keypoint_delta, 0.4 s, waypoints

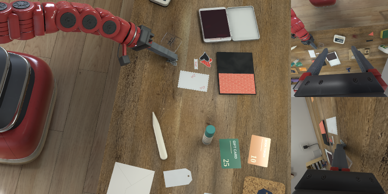R 86 1271 708, 82 56 -13, -52 81 26, 0. L 32 987 959, 0 100 0, 15 0 99, 80. Camera 2037, 0 91 41, 100 0 0

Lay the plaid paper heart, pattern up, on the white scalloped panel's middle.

R496500500501499499496506502 L500500500501500500501500500
